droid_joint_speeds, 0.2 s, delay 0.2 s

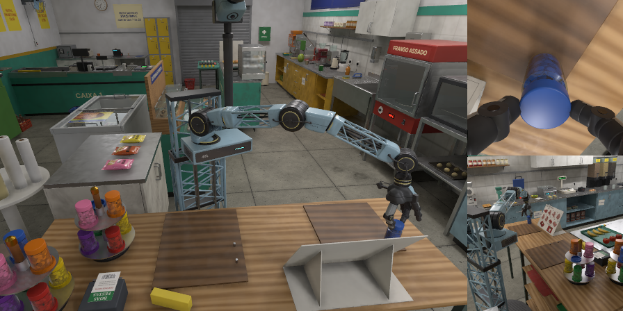R joints -31 72 5 37 -9 63 -54, 890 512 126, 15 2 -99, -1 100 2, 48, tips 0 -37 175, 30 99 175, 0 34 178, -30 99 175. Torso joints 650. Base. Camera 1375 -521 899, -79 42 -45, 47 88 0

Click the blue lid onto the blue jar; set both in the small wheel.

[-0.01, 0.11, 0.00, -0.09, 0.00, -0.02, 0.00, 0.79, 0.000, 0.000, 0.000, 0.000, 0.000, 0.000, 0.000, 0.000, 0.000, 0.000, 0.000, 0.000, 0.000, 0.000, 0.000, 0.00]
